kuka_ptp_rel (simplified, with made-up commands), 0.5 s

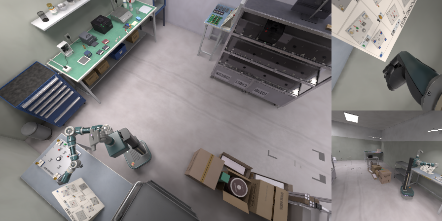R joints 95 31 -104 109 5 -54 15, 656 33 1119, 94 -25 -23, 25 97 -1, 0, tips 21 44 81, 17 47 124, 6 44 75, -10 40 67, -22 39 59. Torso joints 724. Base. Camera -246 486 2585, -22 -36 -91, -86 51 1

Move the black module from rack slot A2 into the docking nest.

SET_base({forward -11.1, left -63.6, turn_left 3.24})
